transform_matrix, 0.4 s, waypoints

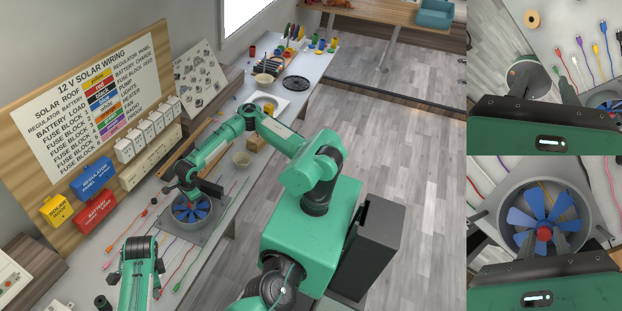R 537 -44 84, 0 0 -100, 92 -40 0, 34. L 408 336 208, 0 0 -100, 76 -65 -1, 56. Base. Camera 14 584 1160, 33 -63 -70, -88 -47 1
right matrix: 0.397 0.918 -0.003 0.537 0.918 -0.397 -0.001 -0.044 -0.002 -0.002 -1.000 0.084; gripper: 0.034
left matrix: 0.651 0.759 -0.003 0.408 0.759 -0.651 0.005 0.336 0.001 -0.005 -1.000 0.208; gripper: 0.056
base: 0.000 0.000 0.000

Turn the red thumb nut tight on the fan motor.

right matrix: -0.487 0.873 -0.004 0.536 0.873 0.487 -0.005 -0.044 -0.003 -0.006 -1.000 0.084
left matrix: 0.651 0.759 -0.005 0.408 0.759 -0.651 0.008 0.336 0.003 -0.009 -1.000 0.208
base: 0.000 0.000 0.001
